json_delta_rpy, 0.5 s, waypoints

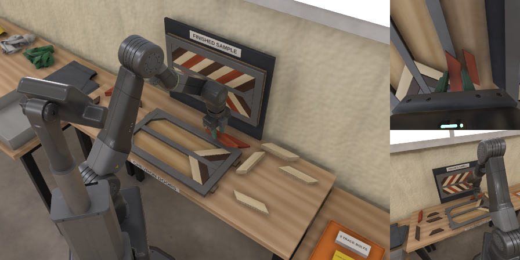R 302 -476 80, 5 -10 -99, 48 -87 11, 30. Base. Camera -690 -170 1124, 70 -15 -70, -21 -98 -1

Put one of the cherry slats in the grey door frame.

{"arm": {"position": {"x": -55.3, "y": 126.5, "z": -2.7}, "rotation": {"roll": 0.0, "pitch": 0.2, "yaw": -27.4}, "grip": 0.18}, "base": {"forward": -0.1, "left": 0.1, "turn_left": 0.0}}
